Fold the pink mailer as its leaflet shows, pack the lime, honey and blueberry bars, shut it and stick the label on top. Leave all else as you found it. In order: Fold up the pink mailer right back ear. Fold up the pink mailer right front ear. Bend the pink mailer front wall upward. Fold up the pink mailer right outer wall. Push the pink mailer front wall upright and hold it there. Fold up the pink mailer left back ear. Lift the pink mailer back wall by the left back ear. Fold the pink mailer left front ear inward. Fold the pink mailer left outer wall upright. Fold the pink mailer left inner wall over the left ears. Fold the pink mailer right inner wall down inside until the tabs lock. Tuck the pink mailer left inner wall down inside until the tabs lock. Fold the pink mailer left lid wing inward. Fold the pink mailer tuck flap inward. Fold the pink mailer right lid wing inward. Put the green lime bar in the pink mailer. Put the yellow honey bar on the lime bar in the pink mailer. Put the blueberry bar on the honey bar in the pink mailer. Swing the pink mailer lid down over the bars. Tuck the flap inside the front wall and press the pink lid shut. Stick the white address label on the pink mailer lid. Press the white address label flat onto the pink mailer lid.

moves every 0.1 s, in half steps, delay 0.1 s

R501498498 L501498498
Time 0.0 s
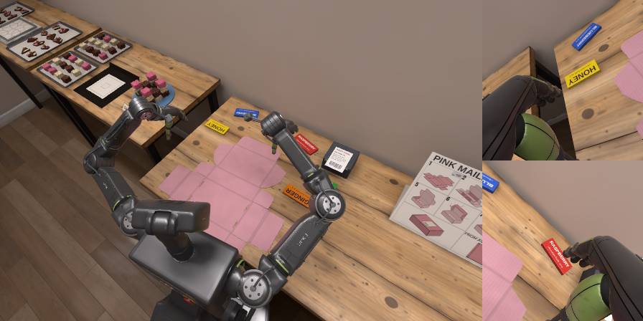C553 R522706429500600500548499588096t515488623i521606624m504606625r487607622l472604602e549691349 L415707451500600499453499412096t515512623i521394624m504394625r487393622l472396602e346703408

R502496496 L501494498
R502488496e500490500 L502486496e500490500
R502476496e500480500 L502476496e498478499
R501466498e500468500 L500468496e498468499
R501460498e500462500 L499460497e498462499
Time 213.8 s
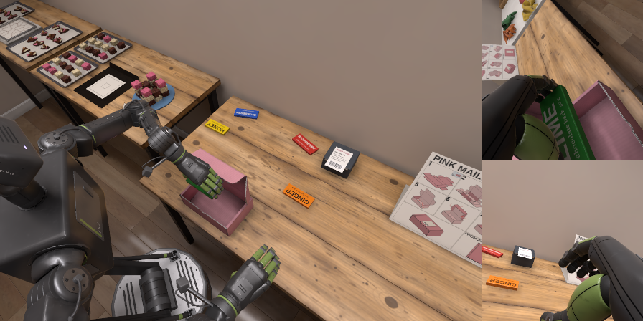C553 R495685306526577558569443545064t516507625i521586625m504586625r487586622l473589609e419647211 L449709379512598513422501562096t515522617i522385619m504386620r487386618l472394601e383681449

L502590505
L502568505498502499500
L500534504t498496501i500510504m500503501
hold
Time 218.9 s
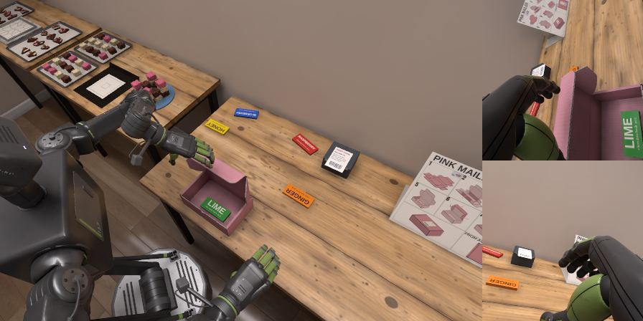C553 R495685306526577558569443545064t516507625i521586625m504586625r487586622l473589609e419647210 L444682385506599511401505514096t515519620i521389621m504387622r488388619l472390598e390667449

L504500557500490500500t500496501m500501500r500502501l500502501
L503500559498490499500t500499501i500502501m500502501
L503500559498488499500t500497501r500501501l500501501
L502500561498488499500t500500501i500502501m500502501r500501501
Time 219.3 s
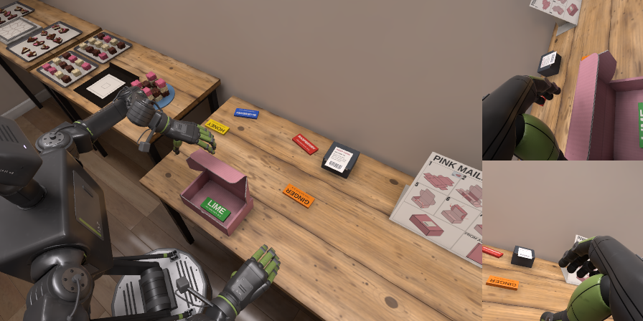C553 R495685306526577558569443545064t516507625i521586625m504586625r487586622l473589609e419647210 L445681400506599511400505504096t515515621i521390622m504389623r488390620l472393600e381668454

L500500560498490499500t500497501i500502501m500501500r500502501l500501502
L500500560500488500500t500500501m500502501
L502500556500488500500t500496501r500502501l500502501
L501500558498488499500t500499500i500501501m500502501
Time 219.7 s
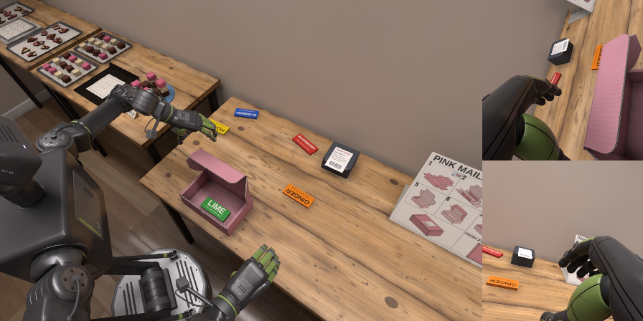C553 R495685306526577558569443545064t516507625i521586625m504586625r487586622l473589609e419647210 L446682413505599510400505495096t515513623i521393623m504391624r488391621l472394601e372668458

L501500563498488499500t500494502i500503502r500503501l500501501
L503500581498484499500t500499501m500503501r500502500
L502500601498480499500t500498501i500504502m500504501r500503500l499500500
L502498612498478499500t500496501i500501500m499500500r500502500
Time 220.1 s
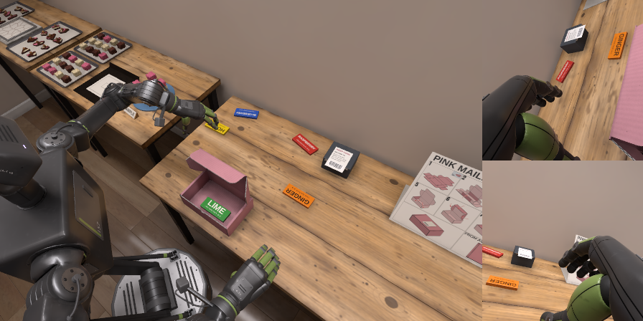C553 R495685306526577558569443545064t516507625i521586625m504586625r487586622l473589609e419647210 L447682427504600509401505485096t515509624i521395624m504393625r488394622l472397603e365668460

L503498613498478499500t500498501i500502501m500504500r500503500l500501501
L502498610498478499500t500496501m500501500
L502498610498476499500t500493502i500502501m500502501r500504500l501503501
L502498610498476499500t501500500i500499500m500501500
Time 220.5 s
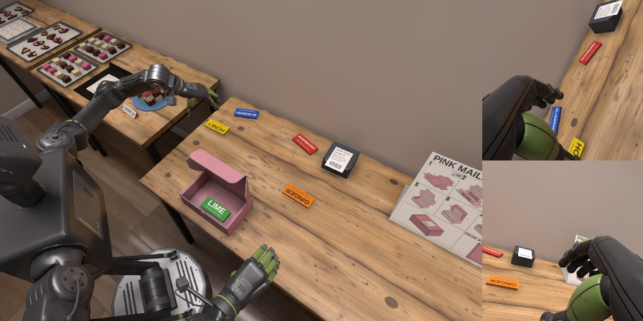C553 R495685306526577558569443545064t516507625i521586625m504586625r487586622l473589609e419647210 L448682452502600508405505468094t515507625i521398626m504397625r488397622l472398604e357667462

L502498610498478499500t500497501i500501500m500502500r500504500l500502501
L502500610499478497500t500501499m500504500e504490502
L504510606498478499500t500499499i500503500m500505500r500503500l499499500e509494500
L501536594498476499500i500504500e510506498
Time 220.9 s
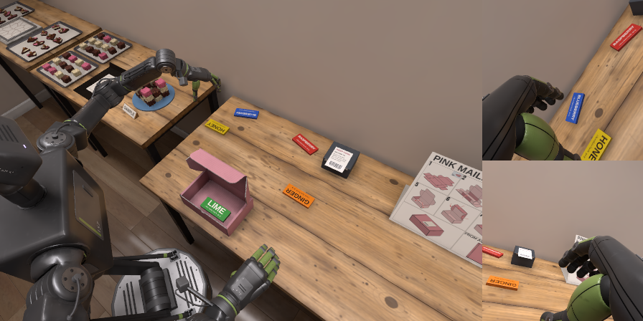C553 R495685306526577558569443545064t516507625i521586625m504586625r487586622l473589609e419647210 L449683476502600506412504452089t515503625i521400626m504399625r488402622l473404606e357666462

L503564577498476499500t500498500m500504500r500503500l500501501e506516496
L503590550498478499500t500497500i500503500m500504500
L501602525499478497500i500499500m500501500r500504500l500503501
L499608511499478497500t500494501i500502501m500501500
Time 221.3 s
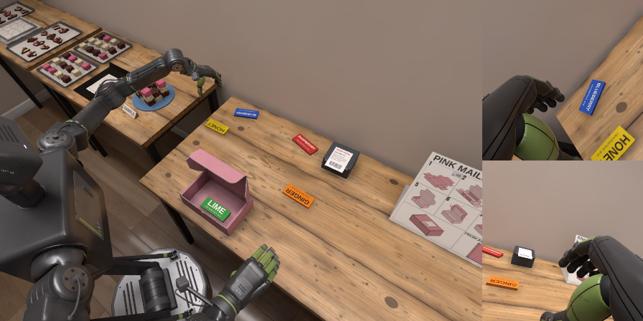C553 R495685306526577558569443545064t516507625i521586625m504586625r487586622l473589609e419646210 L450696494501600504422503438082t515502625i521404626m504404625r488405622l472405607e358669461

L498610508498478499500t500497500i500503500m500504500r500504500l500501500
L500610509498476499500i500503500
L500604509498478499500i500501499m500505500r500503500l499499500
L499592506498482499500t500499499i500502499
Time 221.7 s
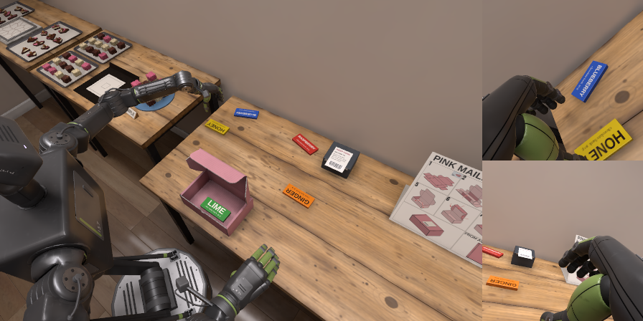C553 R495685306526577558569443545064t516507625i521586625m504586625r487586622l473589609e419646211 L450720496501600502434503425074t515497625i521407626m504408625r488409622l473410609e358677459

L498570504498486499500l499498499
L499536502500492500500t500501500i500499500
L497508501t499500500i500502500
hold
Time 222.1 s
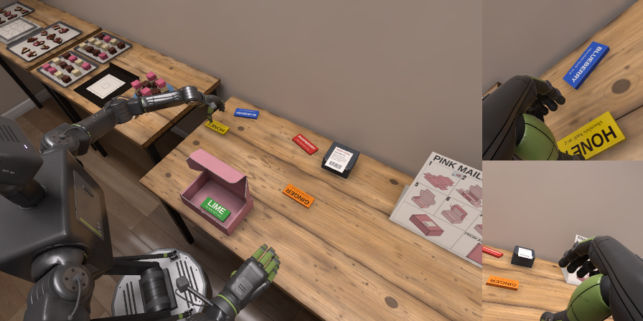C553 R495685307526577558569443545064t516507625i521586625m504586625r487586622l473589609e419646211 L450736497501600501442501419072t516496624i521408625m504411625r488410622l473411609e361684457

hold
Lt500499500
hold
L501498498
hold
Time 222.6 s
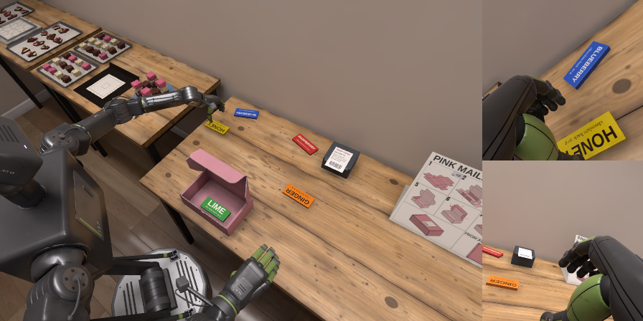C553 R495685306526577558569443545064t516507625i521586625m504586625r487586622l473589609e419646211 L450735497501600502442502419070t515496624i521410625m504411625r488410622l473412610e361684457

hold
L498496499
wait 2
Le502486505
Le502474510
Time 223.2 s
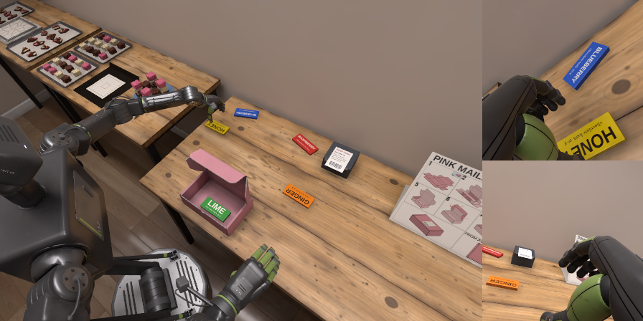C553 R495685306526577558569443545064t516507625i521586625m504586625r487586622l473589609e419646211 L450735497501600502442502419070t515496624i521410625m504411625r488410622l473412610e361684457

Le501468512
Le504468511
Le506468510
Le505466509
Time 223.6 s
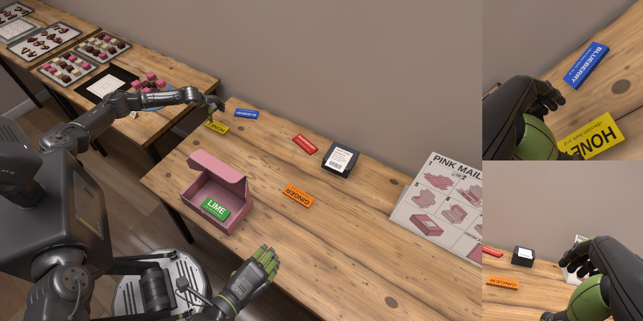C553 R495685306526577558569443545064t516507625i521586625m504586625r487586622l473589609e419647211 L450735497501600502442502419070t515496624i521410625m504411625r488410622l473412610e361677459

Le505468507
Le506468505
L500496500e507468503
Le512470503
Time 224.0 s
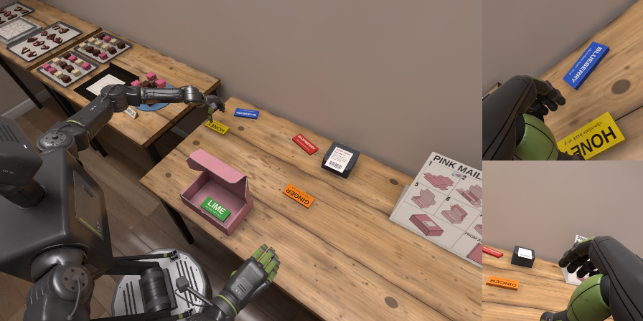C553 R495685306526577558569443545064t516507625i521586625m504586625r487586622l473589609e419646210 L450735497501600501442502419070t515496624i521410625m504411625r488410622l473412610e362670460

Le510470503
Le513470502
Le511474501
hold
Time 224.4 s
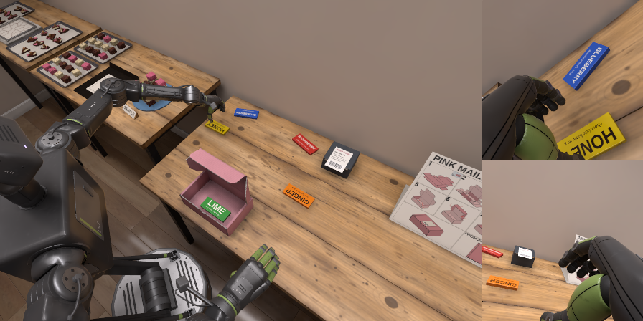C553 R495685306526577558569443545064t516507625i521586625m504586625r487586622l473589609e419646210 L450735497501600501442502418070t515496624i521410625m504411625r488410622l473412610e364663461

hold
hold
hold
L495534502
L493572505
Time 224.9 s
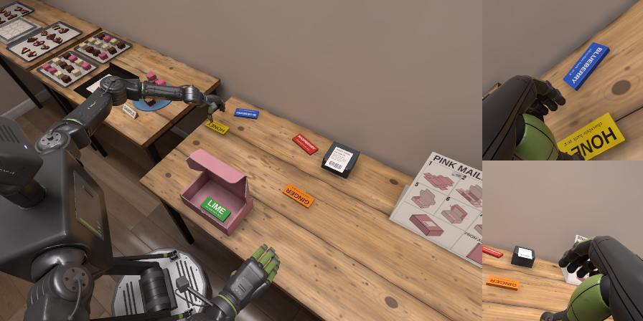C553 R495685306526577558569443545064t516507625i521586625m504586625r487586622l473589609e419646211 L450735497501600501442502418070t515496624i521410625m504411625r488410622l473412610e364662461

L496586505e530534488
L499580502501498498500
L500556500
L498532499
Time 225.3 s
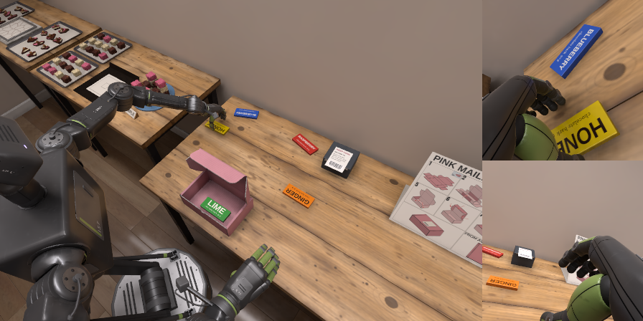C553 R495685307526577558569443545064t516507625i521586625m504586625r487586622l473589609e419646211 L449752498501600501443502418070t515496624i521410625m504411625r488410622l473412610e369669459

L498510499
hold
L496504498
Lt501494500i500506500m500506500r499506500l500502500
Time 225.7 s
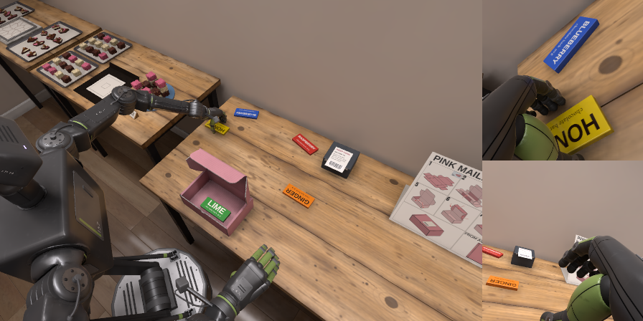C553 R495685306526577558569443545064t516507625i521586625m504586625r487586622l473589609e419646210 L449756498501600501443502418069t514495624i521410625m504411625r488410622l473412610e370671458

Lt501488500i500512500m500512500r499512500l500509500
Li500512500m500512500r500512500
Lt501488500i500511500m500511500r500510500
Lt501488500i500505500m500505500l499499499
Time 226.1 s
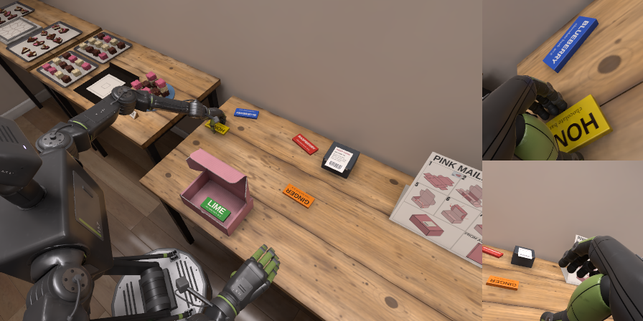C553 R495685306526577558569443545064t516507625i521586625m504586625r487586622l473589609e419647211 L449756498501600501443501418055t514491624i521421625m504421626r487420622l473421610e370671458

Lt501499500i501500500m500500499r500505500l499504499
Lt501494500i500501500m500500499
Lt501490499i500503499m500501499r500501500
Lt501488499i500504499m500502500r500502500
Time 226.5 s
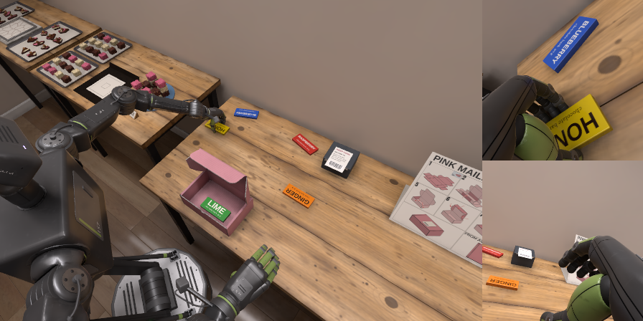C553 R495685306526577558569443545064t516507625i521586625m504586625r487586622l473589609e419647211 L449756498501600501443501418051t515490624i521424625m504424625r487426622l472424609e371671458

Lt501486499i500506499m500504500l500503500
hold
Lm500504500r500503499
Lm500504499
Lt500486499l500501500
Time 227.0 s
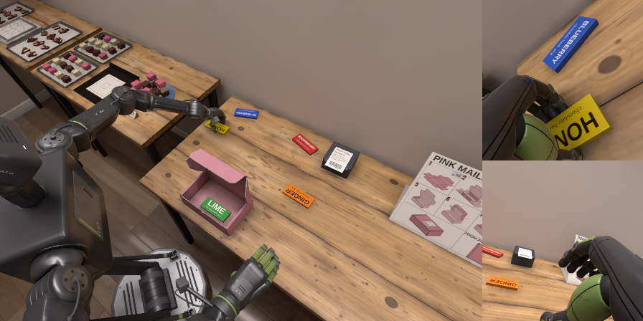C553 R495685306526577558569443545064t516507625i521586625m504586625r487586622l473589609e419647211 L449756498501600501443501418048t515489624i521426625m504426625r487426622l472428609e371671458

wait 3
L497496501
L497486501
L497458501
L498430499
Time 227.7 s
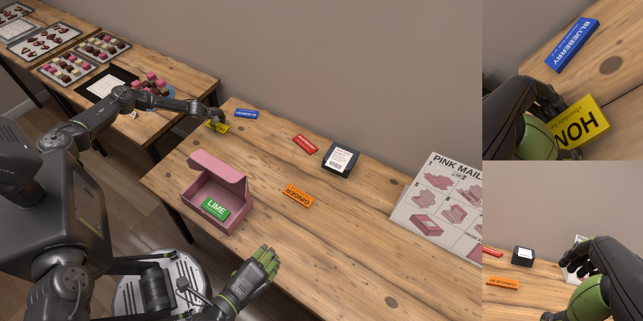C553 R495685307526577558569443545064t516507625i521586625m504586625r487586622l473589609e419647211 L449754498501600501443501418047t515488624i521425625m504426625r487426621l472429609e370671458

L496408498
L496404498
L498436499
Le504488502
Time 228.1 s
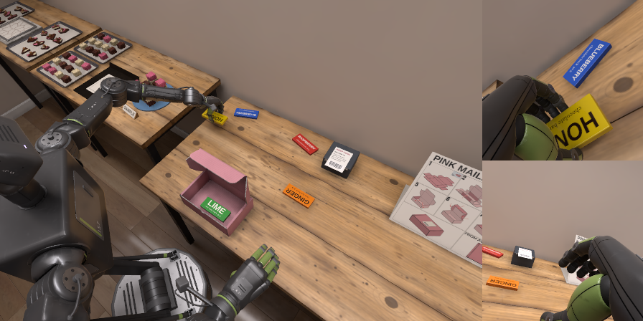C553 R495685306526577558569443545064t516507625i521586625m504586625r487586622l473589609e419646210 L449738498502600502443502418047t515488624i521425625m504426625r487426621l472429609e364663461

L498498499
hold
L496490498
L498450495
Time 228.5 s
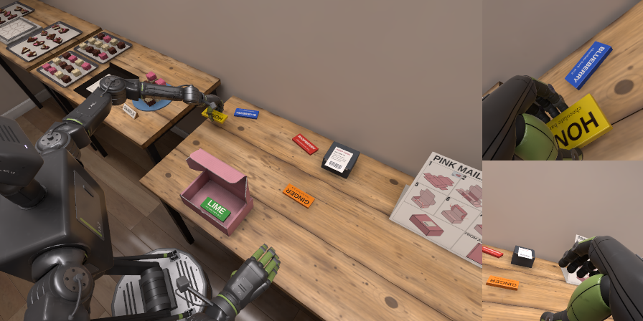C553 R495685307526577558569443545064t516507625i521586625m504586625r487586622l473589609e419647211 L449736498501600501443502418047t515488624i521425625m504426625r487426621l472429609e364661461

L498408490
L497390488500502500500
L496390489e488458503
L499390488
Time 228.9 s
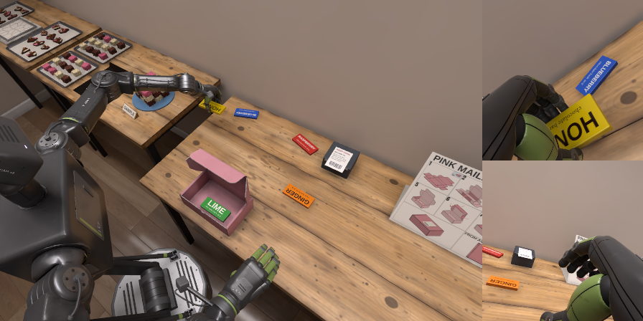C553 R495685306526577558569443545064t516507625i521586625m504586625r487586622l473589609e419646210 L449717496501600502442502418047t515488624i521425625m504426625r487426621l472429609e360656462

L497390488
L498392481
L496396471
L496414445500502500500
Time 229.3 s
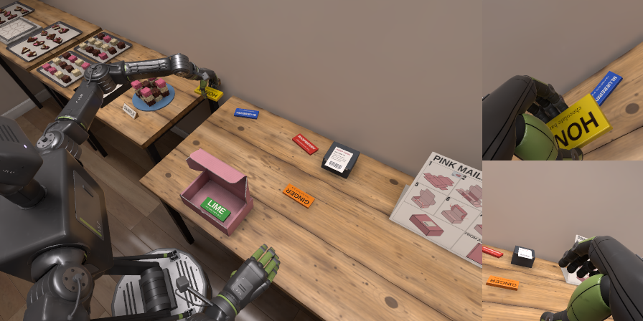C553 R495685307526577558569443545064t516507625i521586625m504586625r487586622l473589609e419647210 L449694493501600502442502418047t515488624i521425625m504426625r487426621l472429609e357648462

L496438420e497472496
L496464403
L496484394t499487499r501502500
L496496389
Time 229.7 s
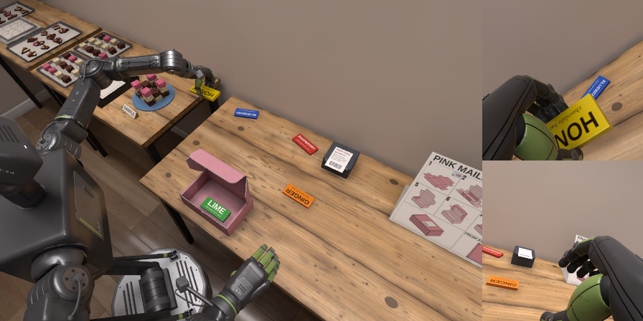C553 R495685306526577558569443545064t516507625i521586625m504586625r487586622l473589609e419647211 L449683478502600502442502419047t515488624i521425625m504426625r487426621l472429609e356643462

L497498392
L495500391500502500500e526482492
L496500389
L495500391
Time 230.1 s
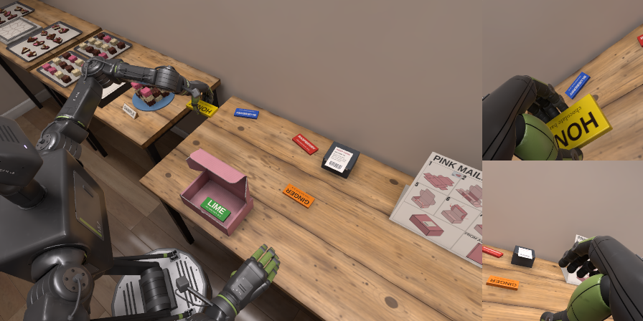C553 R495685306526577558569443545064t516507625i521586625m504586625r487586622l473589609e419647211 L448682452502600502441503419047t515488625i521425625m504426625r488426622l472429609e360641461

L496500389
L495498391
L495498391e561478474
L494498393e564476469
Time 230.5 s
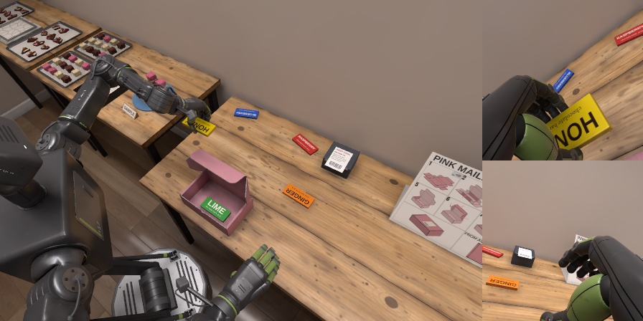C553 R495685306526577558569443545064t516507625i521586625m504586625r487586622l473589609e419647211 L447682428502600502441503419047t515488625i521425625m504426625r488426622l472429609e371638457

L494498393499502502500e571478459
L495498391e570466452
L495498391498502499500e566444436
L494500393e563446428
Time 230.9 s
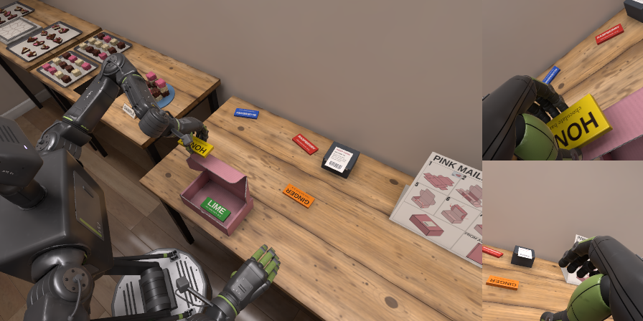C553 R495685306526577558569443545064t516507625i521586625m504586625r487586622l473589609e419647211 L446683404501600502440502420047t515488625i521425625m504426625r488426622l472429609e386631448

L493504395e569476427
L496520403
L500544413
L504572442
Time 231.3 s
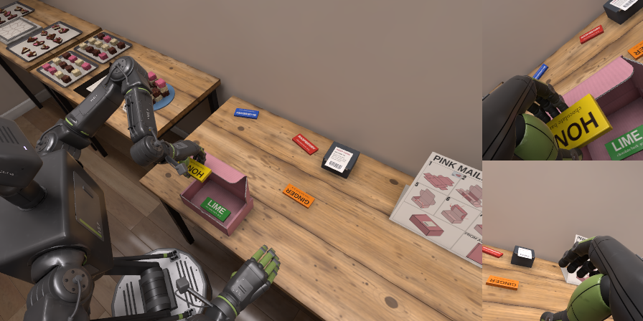C553 R495685306526577558569443545064t516507625i521586625m504586625r487586622l473589609e419647211 L446686381501600502440502420047t515488625i521425625m504426625r488426622l472429609e401625433

L507592472500502500500
L506604492e531554482
L506606501
L507604503
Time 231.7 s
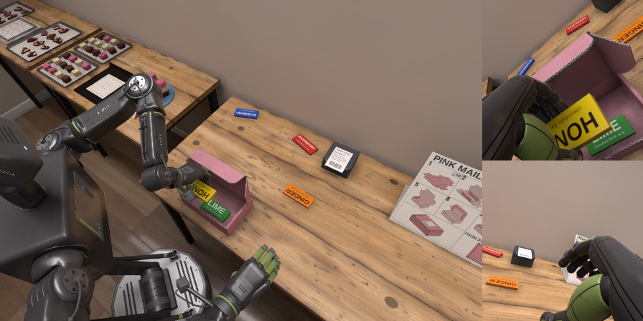C553 R495685306526577558569443545064t516507625i521586625m504586625r487586622l473589609e419647211 L448707375501600502439502420047t515488625i521425625m504426625r488426622l472429609e411635425

L507602503
L505588503498502499500
L504564502e508536493
L501532503
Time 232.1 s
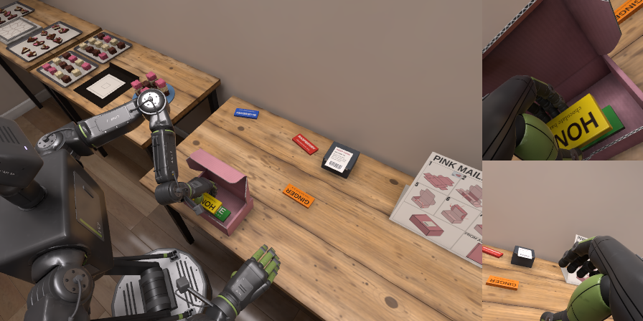C553 R495685306526577558569443545064t516507625i521586625m504586625r487586622l473589609e419647211 L449728376501600501439502421047t515488625i521425625m504426625r488426622l472429609e415649423

L497508501
hold
hold
hold
hold
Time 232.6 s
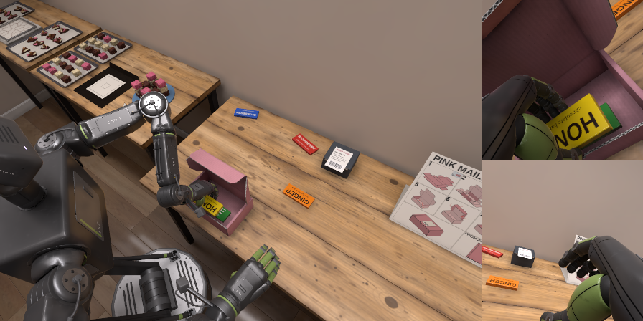C553 R495685306526577558569443545064t516507625i521586625m504586625r487586622l473589609e419647210 L450731376501600501439502421047t515488625i521425625m504426625r488426622l472429609e415651422

L498498504
hold
hold
hold
L514530522
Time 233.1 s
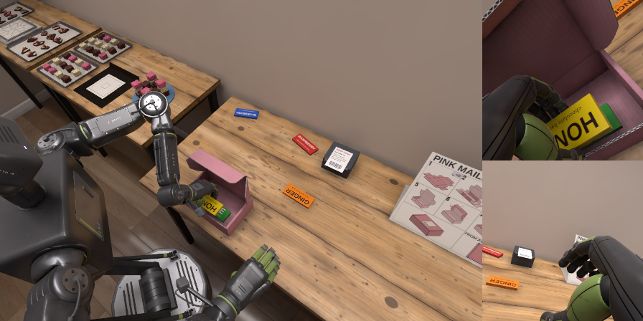C553 R495685306526577558569443545064t516507625i521586625m504586625r487586622l473589609e419647210 L450731376501600501439502421047t515488625i521425625m504426625r488426622l472429609e415651422

L527562540m501505499e490550515
L523584535e489576514
L511588523e486592506
L502564510e489570499
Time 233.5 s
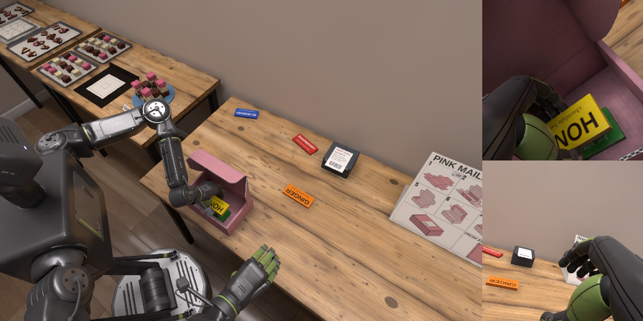C553 R495685306526577558569443545064t516507625i521586625m504586625r487586622l473589609e419647211 L454745382501600501439501421047t515488625i521425625m504426625r488426622l472429609e413660425

L497536501501500498500t500490499i500504500m500504499r500502500
L496514498t500497500i500501500m500501500r500501500
Lt500501500i500499500m500499500r500499500l500499500
L497504501t500503500i500497500m500497500r500497500l500496500
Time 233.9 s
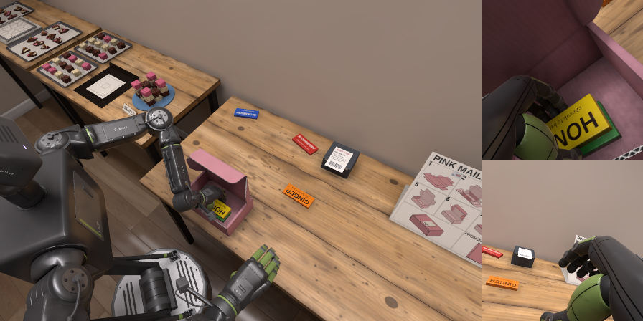C553 R495685306526577558569443545064t516507625i521586625m504586625r487586622l473589609e419647210 L455752383501600502439502421048t515488624i521425625m504425625r488425622l472429609e412670425

Lt500505500i500495500m500495500r500495500l500494500
Lt501509500i500490500m500488500r500488500l500483500
Lm500491500r500490500l500486500
Lt501509500l501491500
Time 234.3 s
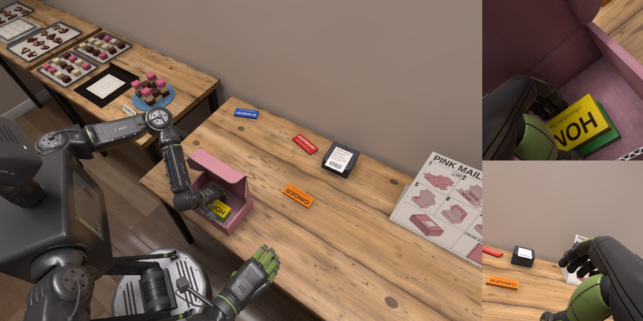C553 R495685306526577558569443545064t516507625i521586625m504586625r487586622l473589609e419647211 L455752383501600502439502421059t514491625i521417625m504416625r488417622l472416610e412670425

Ll501498500
Lt501505499
Lt500497500
Lt500494500
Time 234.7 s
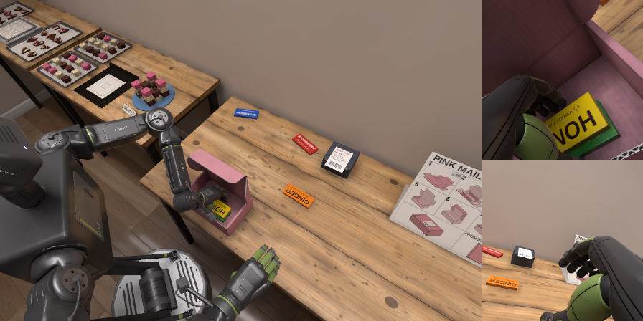C553 R495685306526577558569443545064t516507625i521586625m504586625r487586622l473589609e419647210 L455753383501600502439502421070t515499624i521414625m504414625r488413622l472411609e412670425

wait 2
Lt500497500
hold
Lt499497500
Lt499497500
Lt499496500
hold
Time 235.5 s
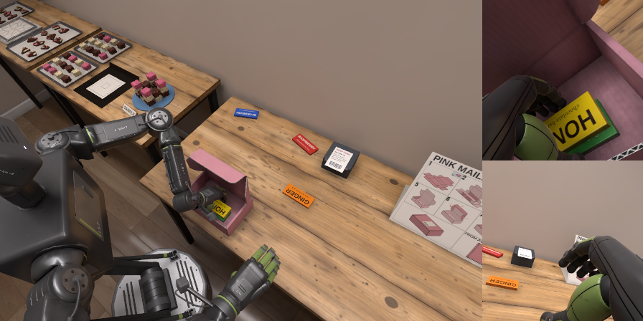C553 R495685306526577558569443545064t516507625i521586625m504586625r487586622l473589609e419647210 L455753382501600502439502421065t515494624i521414625m504414625r488413622l473411609e412670425

Lt500497500
hold
hold
L497472501
L496442500
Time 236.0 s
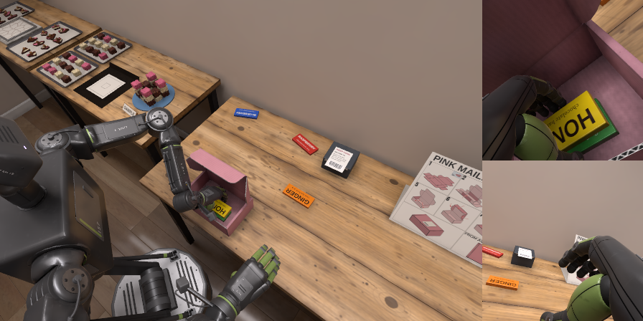C553 R495685306526577558569443545064t516507625i521586625m504586625r487586622l473589609e419647210 L455753382501600502439502421063t515492624i521414625m504414625r488413622l473411609e412670425

L486418487500496500500t500501500e505458503
L475406473500492500500e512450494
L469398467500490500500e513452486
L467398471500490500500t500502500l500499500e510456489
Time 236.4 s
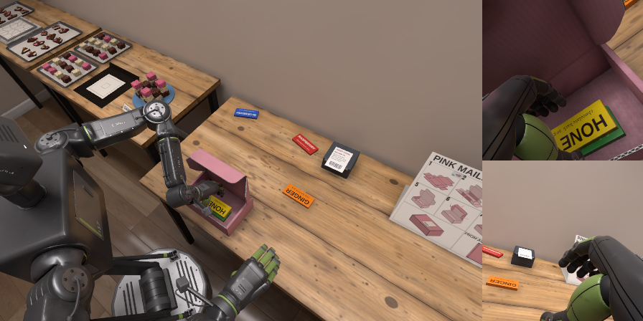C553 R495685306526577558569443545064t516507625i521586625m504586625r487586622l473589609e419647210 L452737380502600502441502419063t515492624i521414625m504414625r488413622l473411609e413662426

L471394482500490500500e505432494
L474394490499492502500e501400489
L478392494499492502500e492378485
L479390499499490502500i500499500m500499500e479374483
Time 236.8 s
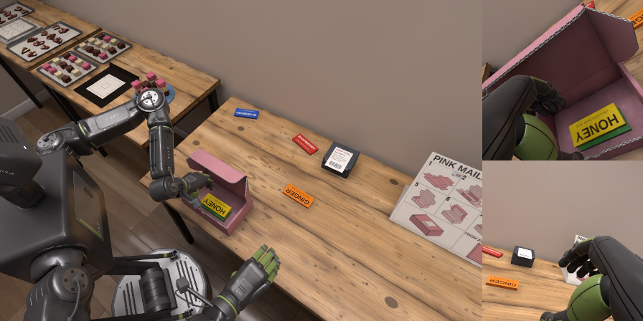C553 R495685306526577558569443545064t516507625i521586625m504586625r487586622l473589609e419647211 L447714375501600502447502415064t515493624i521414625m504414625r488413622l472410609e414646424

L479390507500490500500e465380490
L479398521500490500500e453396502
L475416548500490500500e437410521
L470438576499490502500e421426540
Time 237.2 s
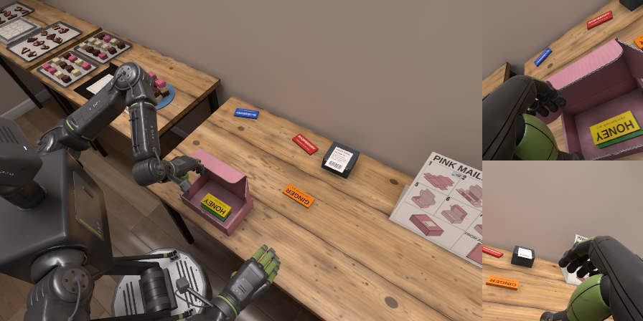C553 R495685306526577558569443545064t516507625i521586625m504586625r487586622l473589609e419647211 L443691377501600502454502411065t515493624i521413625m504413625r488413622l472410609e407621422

L468464598499492502500e416454555
L468486607500492500500t500501500r500499500e420486568
L469496610500490500500e423510572
L468498609502490501500
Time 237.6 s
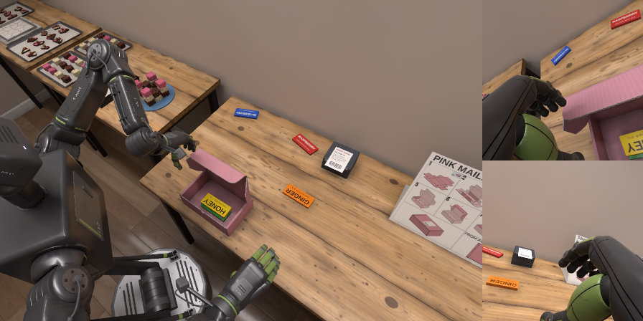C553 R495685306526577558569443545064t516507625i521586625m504586625r487586622l473589609e419647211 L436683396501600501460502409065t515493624i521413625m504413625r488413622l472410609e389611435

L466500608502490501500
L468498604503490499500
L467498606501490498500e413532551
L465498605500490500500i500499500m500499500l500499500e412534544
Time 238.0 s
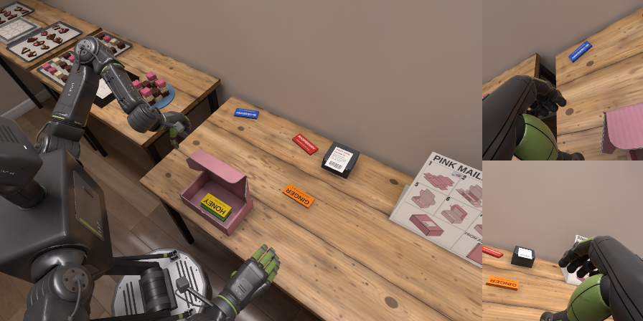C553 R495685306526577558569443545064t516507625i521586625m504586625r487586622l473589609e419647211 L430683419501600502467502406066t515494624i521413625m504413625r487412622l472410609e371617449

L463498604500490500500e414540536
L464498602502490501500e419544530
L466498603502492501500e422546523
L466498603502492501500t500501500r500499500e427546518
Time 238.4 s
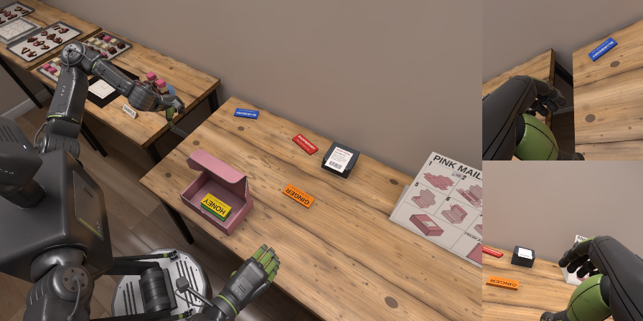C553 R495685306526577558569443545064t516507625i521586625m504586625r487586622l473589609e419647211 L423682442501600501473502404067t515494624i521412625m504412625r487412622l473410609e351625458

L465498601500490500500e434546513
L465498601501490498500
L464498602503490499500
L464498602502490501500
